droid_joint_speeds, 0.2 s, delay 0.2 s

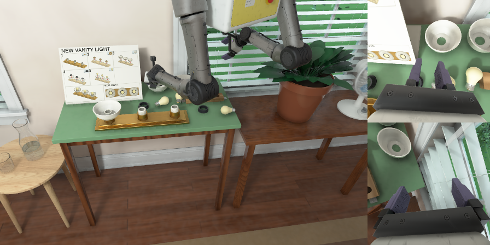R joints -40 -3 13 131 32 -49 99, 268 -258 230, 72 19 -67, 64 -56 53, 94. L joints -23 0 0 105 27 -39 126, 362 184 130, 70 -29 -66, -54 -82 -21, 32. Torso joints 619. Base. Camera -715 850 874, 60 -50 -63, -63 -78 2

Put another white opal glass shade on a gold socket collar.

[0.00, -0.01, -0.01, 0.00, -0.01, 0.00, 0.00, 0.00, 0.26, -0.16, -0.36, -0.39, -0.10, 0.13, -0.12, 0.66, -0.001, 0.000, 0.000, 0.00]
